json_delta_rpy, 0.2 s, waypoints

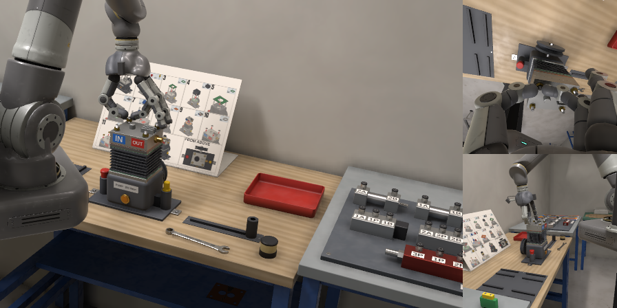R 388 315 1002, 0 -17 -99, 81 -58 10, 5, tips 0 -15 158, 30 95 176, 0 13 161, -30 95 176. Base. Camera -184 -1186 1596, 47 79 -39, 88 -47 9

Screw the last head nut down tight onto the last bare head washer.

{"arm": {"position": {"x": 0.2, "y": 0.3, "z": 0.1}, "rotation": {"roll": 0.3, "pitch": 2.6, "yaw": 16.7}, "grip": 0.05, "thumb": {"thumb_x": 0.0, "thumb_y": -1.5, "thumb_z": 0.0}, "index": {"index_x": 0.0, "index_y": 0.8, "index_z": -0.5}, "middle": {"middle_x": 0.0, "middle_y": 1.5, "middle_z": 0.0}, "ring": {"ring_x": 0.0, "ring_y": -0.1, "ring_z": 0.1}}}
